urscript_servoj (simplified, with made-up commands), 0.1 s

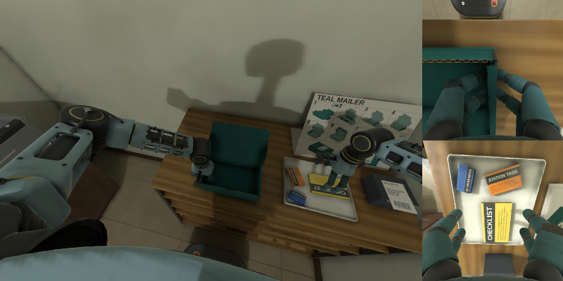R joints 77 61 -99 88 84 -70 27, 488 -354 974, 0 0 -100, 100 2 0, 98, tips 19 -57 131, 19 57 131, -19 57 131, -19 -57 131. L joints 73 34 -112 99 64 -60 -15, 420 116 890, 8 -1 -100, 1 100 -1, 3, tips 19 10 128, 19 -9 128, -19 -9 128, -19 10 128. Torso joints 853. Base. Camera 126 13 1546, 59 14 -79, 23 -97 0
right: servoj([1.3517, 1.0675, -1.7258, 1.5387, 1.4706, -1.2186, 0.4733])
right: rq_move(32)
right: set_thumb([0.019, -0.057, 0.131])
right: set_index([0.019, 0.057, 0.131])
right: set_middle([-0.019, 0.057, 0.131])
right: set_ring([-0.019, -0.057, 0.131])
left: servoj([1.2809, 0.5872, -1.9633, 1.7254, 1.1242, -1.0458, -0.2611])
left: rq_move(249)
left: set_thumb([0.019, 0.010, 0.128])
left: set_index([0.019, -0.009, 0.128])
left: set_middle([-0.019, -0.009, 0.128])
left: set_ring([-0.019, 0.010, 0.128])
set_torso([0.853])
set_base([0.000, 0.000, 0.0000])

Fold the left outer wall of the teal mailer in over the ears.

right: servoj([1.3542, 1.0670, -1.7261, 1.5461, 1.4677, -1.2220, 0.4805])
right: rq_move(30)
right: set_index([0.019, 0.058, 0.132])
right: set_ring([-0.019, -0.058, 0.131])
left: servoj([1.2756, 0.5904, -1.9660, 1.7211, 1.1243, -1.0391, -0.2650])
left: rq_move(255)
left: set_thumb([0.019, -0.010, 0.117])
left: set_index([0.019, 0.019, 0.109])
left: set_middle([-0.019, 0.020, 0.109])
left: set_ring([-0.019, -0.021, 0.108])
set_base([0.013, -0.042, -0.0011])
